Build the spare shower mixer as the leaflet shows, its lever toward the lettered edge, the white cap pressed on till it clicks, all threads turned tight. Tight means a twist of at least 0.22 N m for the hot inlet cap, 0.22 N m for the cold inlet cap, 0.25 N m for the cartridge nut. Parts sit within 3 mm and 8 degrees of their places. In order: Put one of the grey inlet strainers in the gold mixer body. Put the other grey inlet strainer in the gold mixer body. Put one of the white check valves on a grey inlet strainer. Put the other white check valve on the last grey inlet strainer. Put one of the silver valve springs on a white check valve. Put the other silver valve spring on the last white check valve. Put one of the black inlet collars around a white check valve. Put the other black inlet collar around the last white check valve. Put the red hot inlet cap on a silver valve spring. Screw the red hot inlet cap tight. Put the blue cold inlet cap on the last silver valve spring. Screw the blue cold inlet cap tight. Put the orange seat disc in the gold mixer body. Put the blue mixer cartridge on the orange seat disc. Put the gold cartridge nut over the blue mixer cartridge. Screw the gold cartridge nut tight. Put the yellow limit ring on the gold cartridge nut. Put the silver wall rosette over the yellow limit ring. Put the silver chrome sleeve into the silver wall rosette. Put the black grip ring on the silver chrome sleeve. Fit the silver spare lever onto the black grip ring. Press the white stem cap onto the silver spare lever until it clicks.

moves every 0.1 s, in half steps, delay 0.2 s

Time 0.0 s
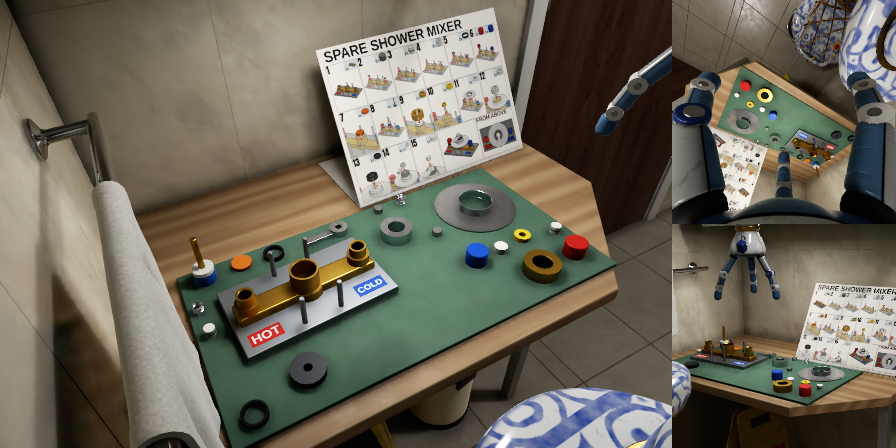C540 R585567354500600499412499452142t500418647i571541647m429541647e588491274

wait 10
R496504503t500506500i495497500m505497500
R491508509t500512500i490494500m510494500
R485516517i490494500m510494500
R480524524500502500500t500509499i491495499m509495499
R471534533500504500500t500506500i491495500m509495500
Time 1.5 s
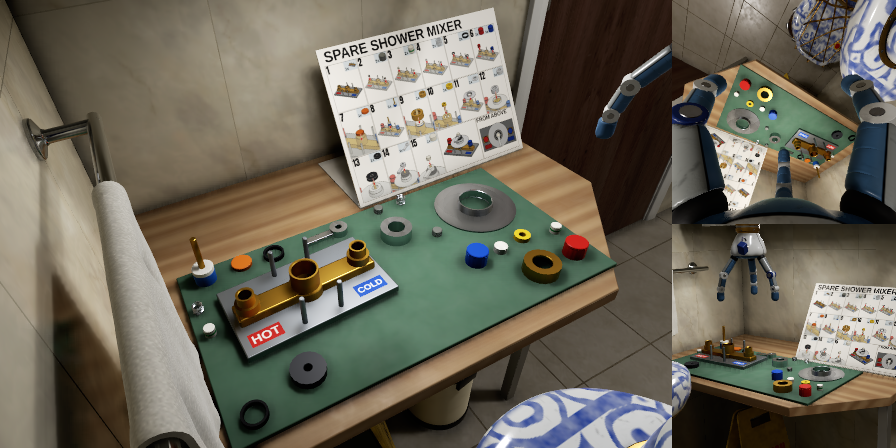C540 R583569355500600499412499452131t500427647i564537647m436537647e587490275

R463542540500506500500t500506500i490495500m510495500
R459546545502510501500t500506500i490494500m510494500
R458548546502514501500t500507500i490494500m510494500
R457548548502516501500t500507500i490494500m510494500
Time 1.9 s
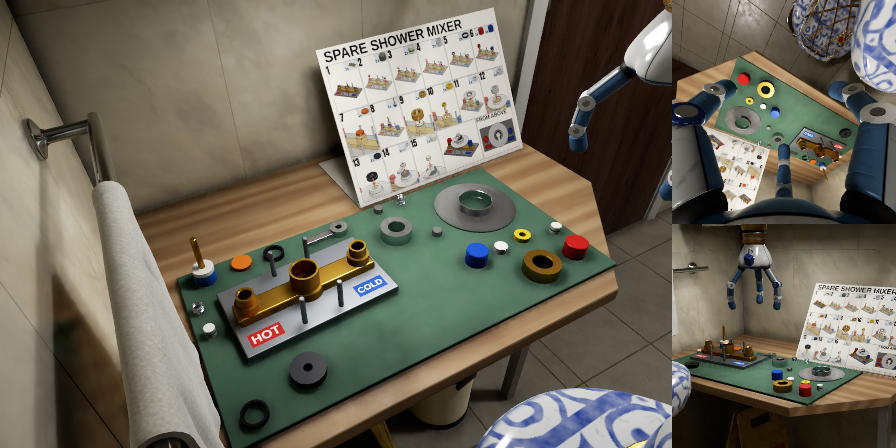C540 R577577362500600498410499455108t500435647i553531647m447531647e577488284

R457550548503516499500t500508500i490494500m510494500
R457550548503518499500t500508500i490494500m510494500
R458550546502520501500t500509500i490494500m510494500
R455550547502522501500t500509500i489494500m511494500
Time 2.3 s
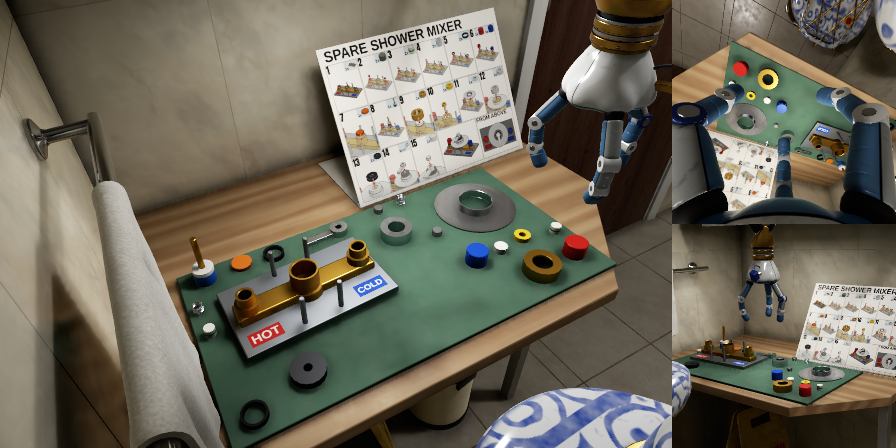C540 R568587372500600499406500466085t500444647i541524647m459524647e556489298

R457550548502522501500t500509500i489494500m511494500
R458550546502522501500t500512500i489494500m511494500
R456550545502522501500t500512500i489494500m511494500e452540550
R455550547502522501500t500512500i495497500m505497500e452542548
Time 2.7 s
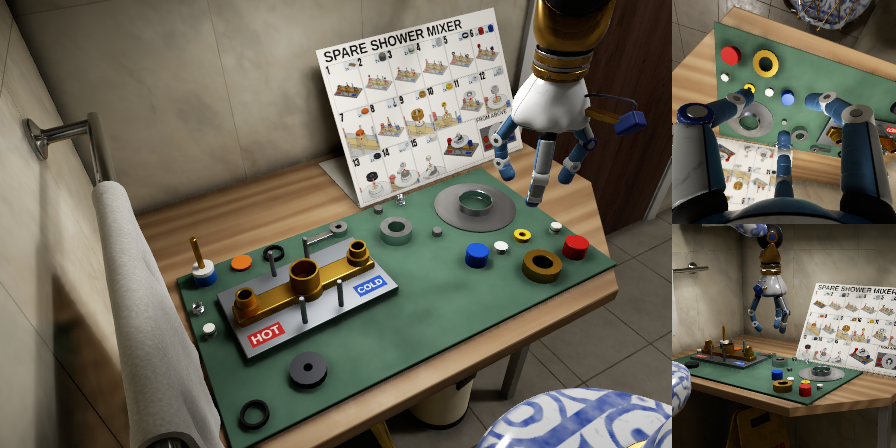C540 R558598382501600499402500482059t500455647i529517647m471517647e542496312

R455550547502522501500t500512500i495497500m505497500e460544547
R458550546501520503500t500512500e466544543
R456548545503518504500t500506498i489493496m511493496e467546542
R456548545504516502500t500502500i499499500m501499500e470548539
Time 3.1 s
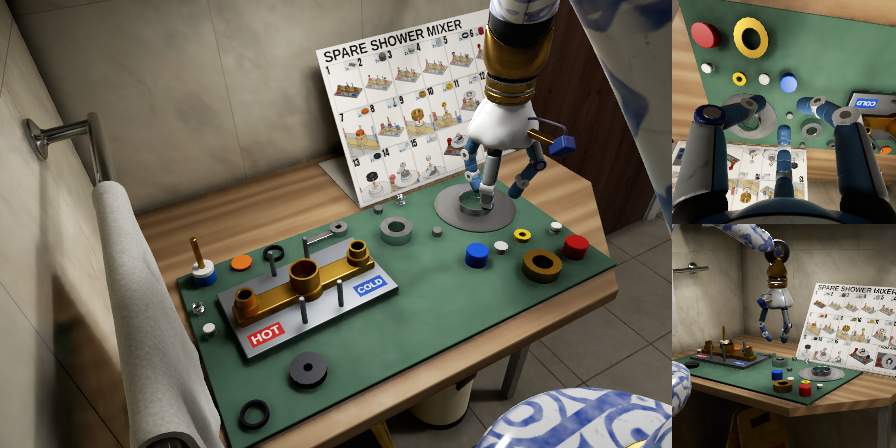C540 R550607391501600499400501496039t500468647i522513647m478513647e532505323

R458550546502514501500t500503499i497498498m503498498
R460550543502512501500t500502501i504503501m496503501
R464550538502508501500i503502501m497502501
R473546529502504501500
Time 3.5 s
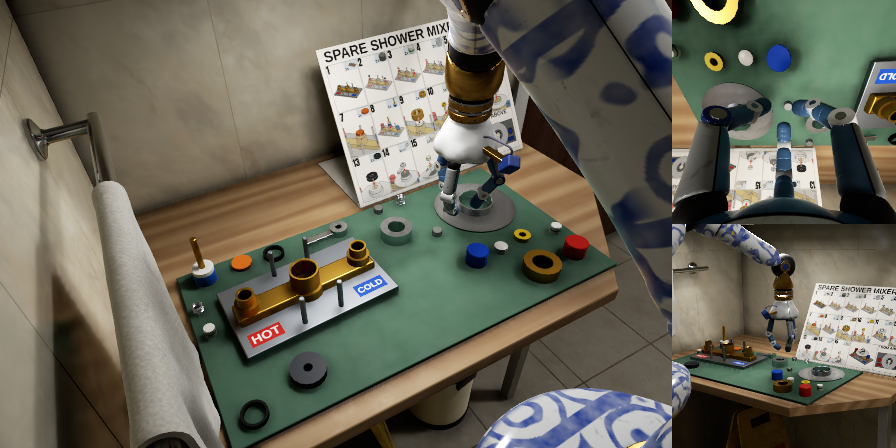C540 R540619402501600499400501509026t500476646i517509645m483509646e525516332

R482538520
R491526509501502503500
R496518503
hold
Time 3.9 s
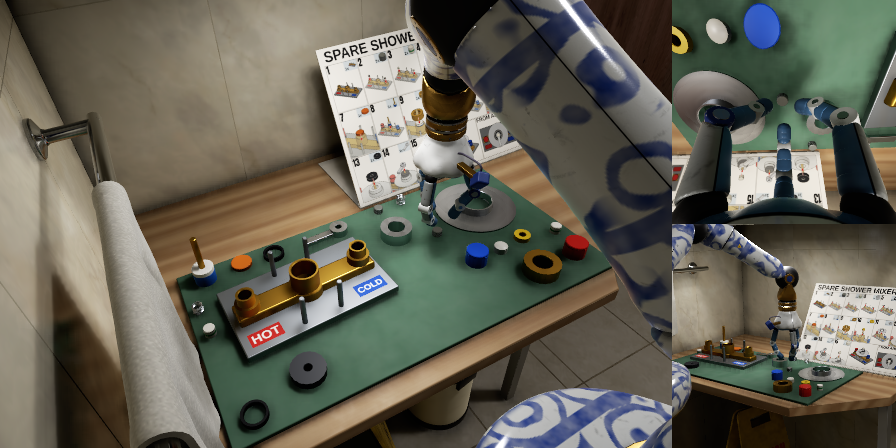C540 R535629408501600500401501512030t500477647i519511647m481511647e522525338

R500502500
hold
hold
hold
R502502501501504498500
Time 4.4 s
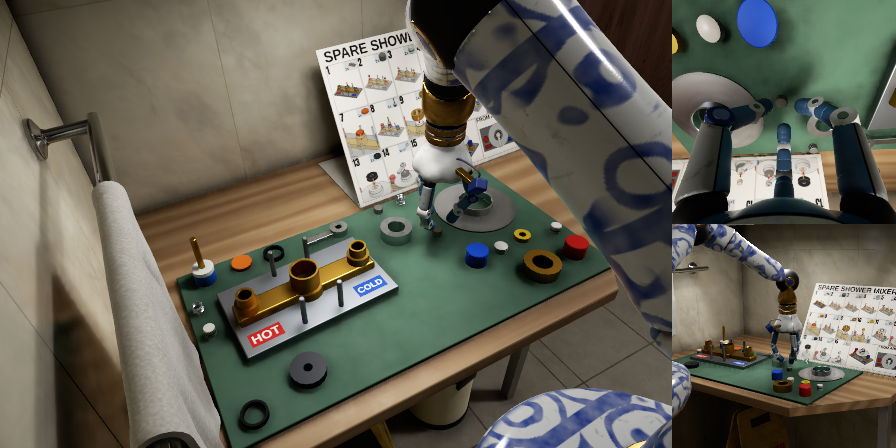C540 R535630408500600500401500513030t500477647i519511647m481511647e522526339

R502508501501506498500
R502510501500508500500
R504510500500508500500
R504510500500508500500
R502510501500508500500
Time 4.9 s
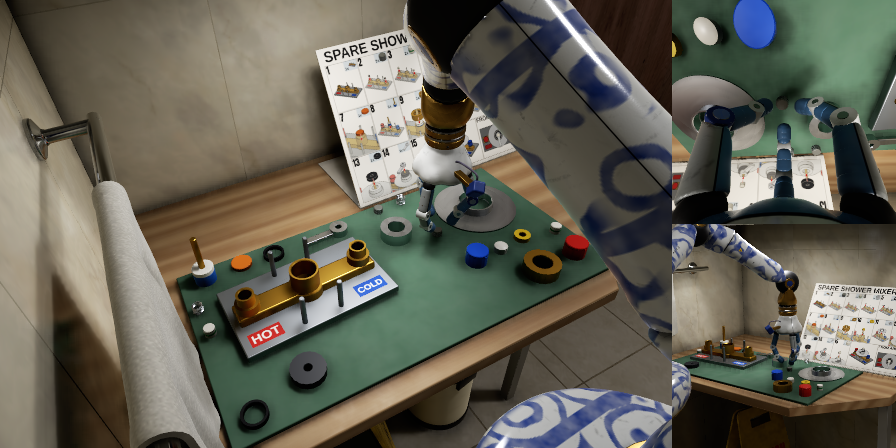C540 R535632408500600500401500516030t500477647i519511647m481511647e522527339

R502510501500506500500
R502510501500504500500
R502512501
R500512500
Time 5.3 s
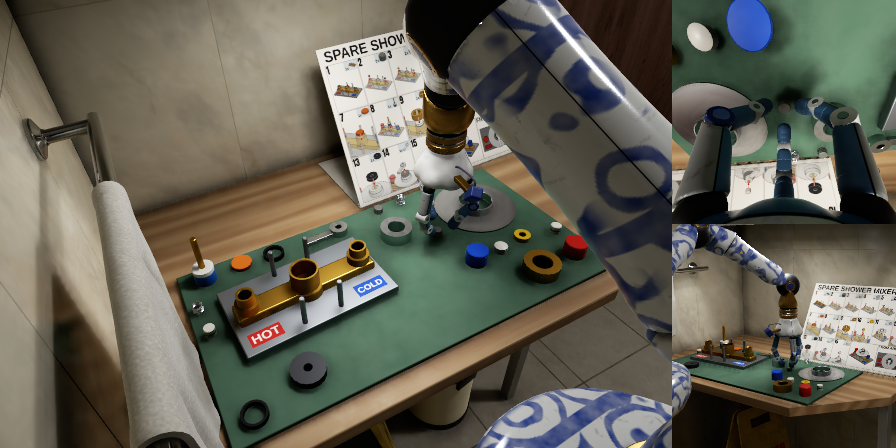C540 R536634408500600500402500522030t500477647i519511647m481511647e521529340

R500510500e495508502
R500510500e495508502
R500510500e496506503
R500512500e498506504
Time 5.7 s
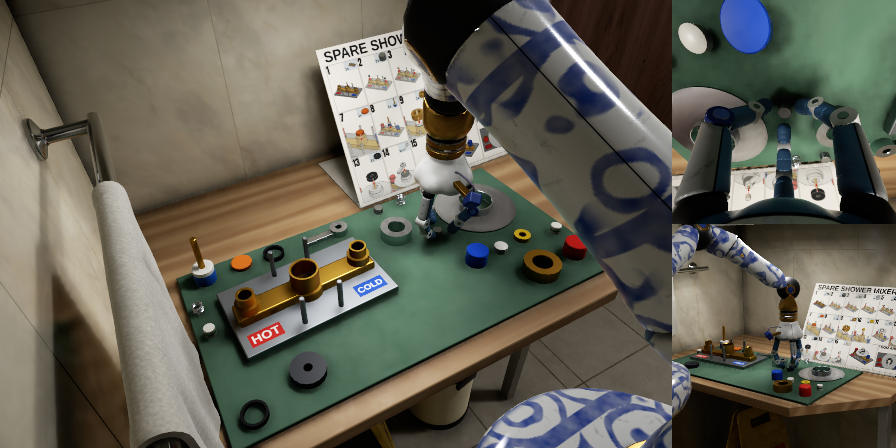C540 R536636408501600500403501523030t500477647i519511647m481511647e521530341

R500512500e498506504
R500500500
hold
hold
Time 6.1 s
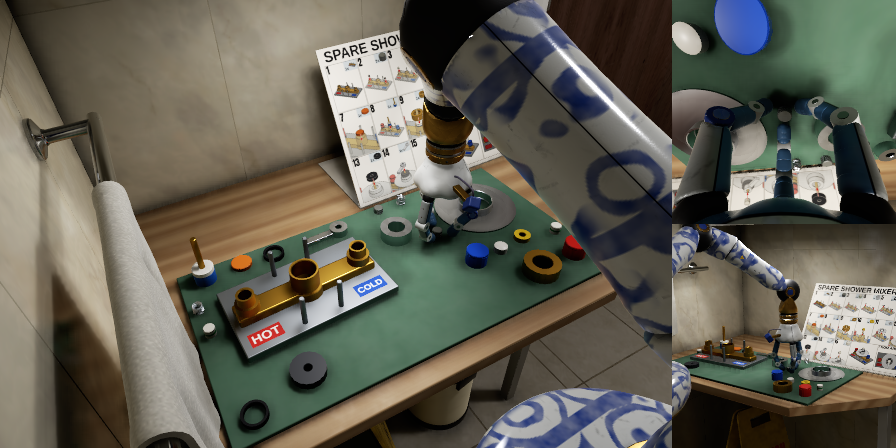C540 R536638408500600500403500523030t500477647i520511646m481511646e521531342

hold
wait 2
R501498498m499500500
Rt500503500i498499500m502499500
Rt500509500i493496500m507496500
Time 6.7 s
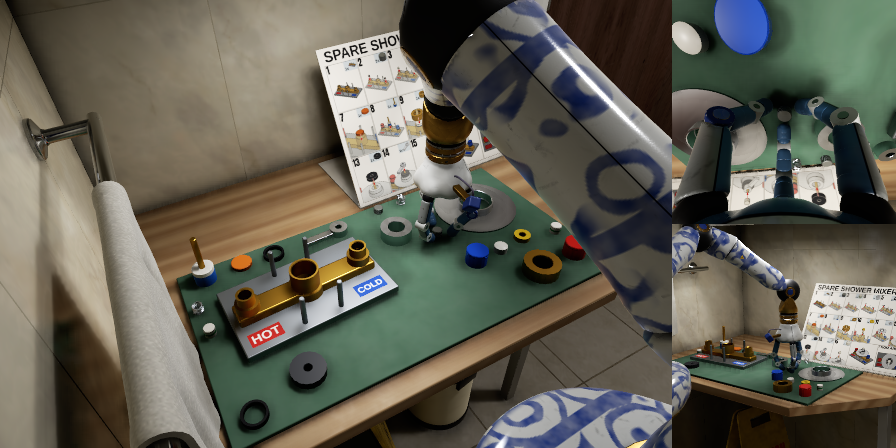C540 R536638408500600500403500523030t500477647i520511647m480511647e521531341

R500498500t500503499i498499499m502499499
Rt500505498i493496497m507496497
Rt500503500i497498500m503498500
hold
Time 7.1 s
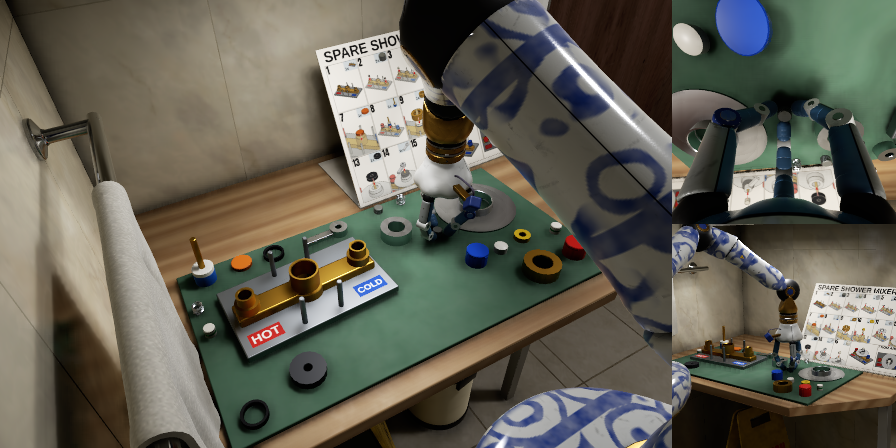C540 R536638408500600500403500523020t500482646i516509646m484509646e521531341

Ri498499501m502499501
Rt500501499i498499499m502499499
Rt500504497i494497496m506497496
Rt500506496i492495494m508495494
Ri492496495m508496495
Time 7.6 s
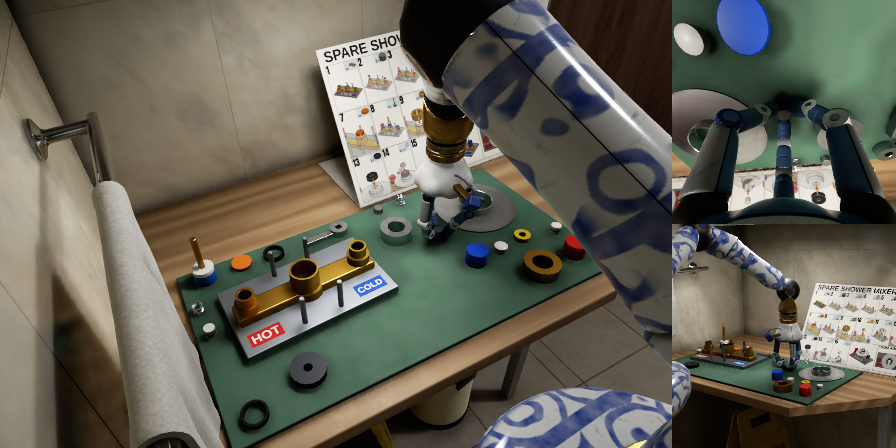C540 R536637408500600500403501523015t500484647i513508647m487508647e521531341

Rt500507497i492495496m508496496
hold
Rt500506498
hold
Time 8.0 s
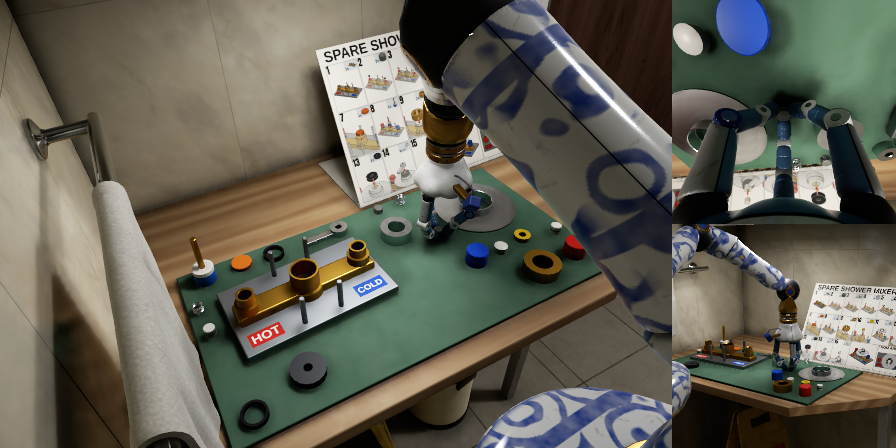C540 R536638408500600500403500523013t500485645i512507645m488507645e521531341

hold
R500492500
R499482497
R486470491
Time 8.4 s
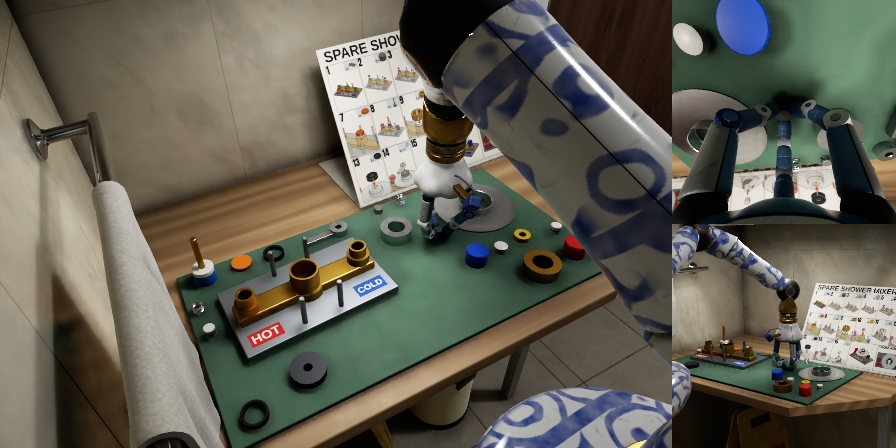C540 R536638408500600500403500523013t500485646i512507645m488507645e521531341

R468462483
R442456468
R423454457
R413456450e466472437
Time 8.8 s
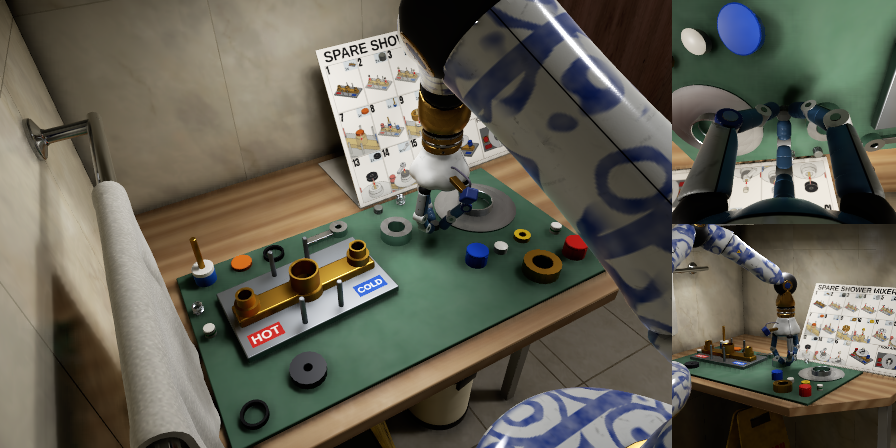C540 R533632406500600500403500523013t500485646i512507645m488507645e520527338

R411458450e466478437
R411462450e470482441
R416466453e477484447
R429478459e482490458
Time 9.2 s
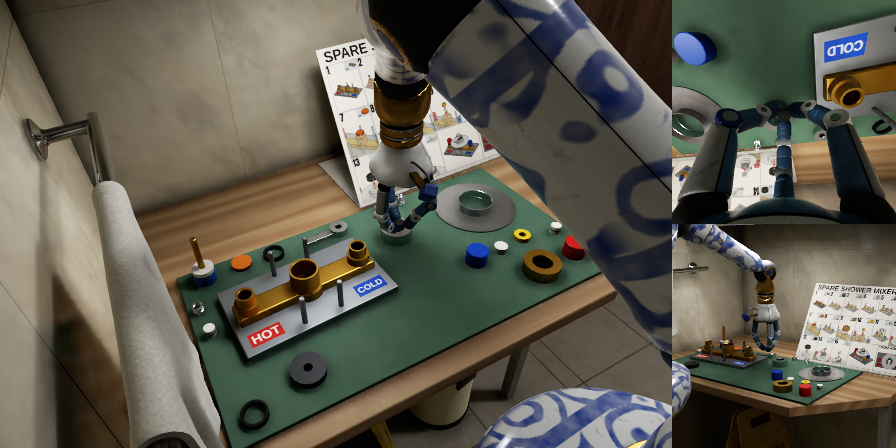C540 R517623397500600500403500523013t500485646i512507645m488507645e513520324

R446492470e485498471
R468506483499500502500
R487514494
R498510499
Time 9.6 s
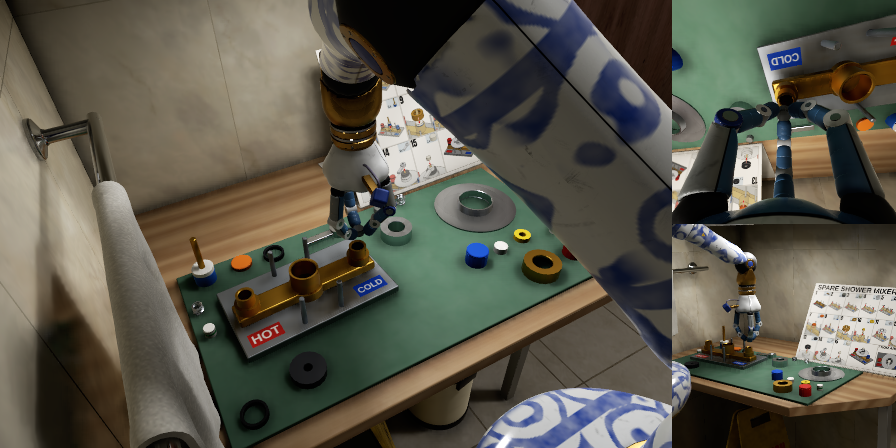C540 R500617387501600500403501523013t500485646i512507645m488507645e509518315

hold
R500500500
hold
hold
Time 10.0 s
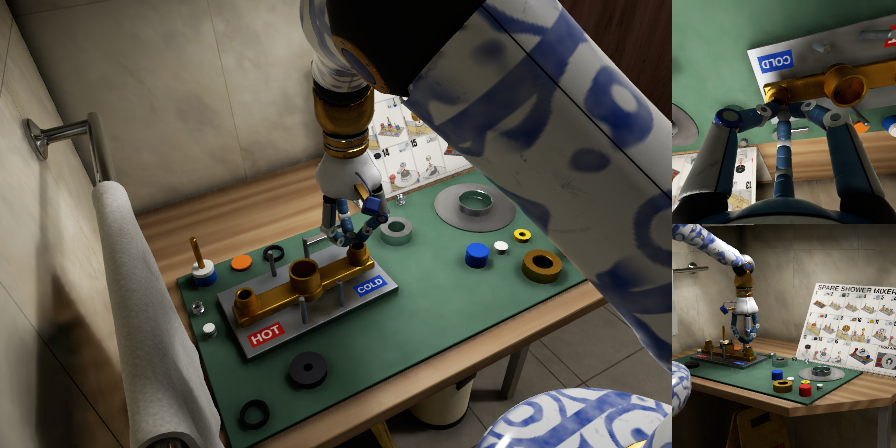C540 R498619387500600500403500523013t500485646i512507645m488507645e508519315

R502502501
R506506501
R508508502
R507508503
R505508503i491495496m507495497
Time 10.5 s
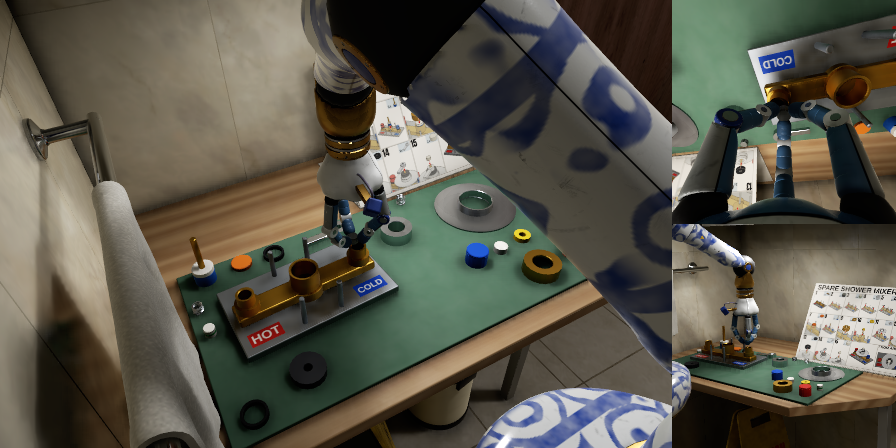C540 R499620387500600500403500523013t500485646i512507645m488507645e508519315

R505510503
R504510502
R502508501
hold
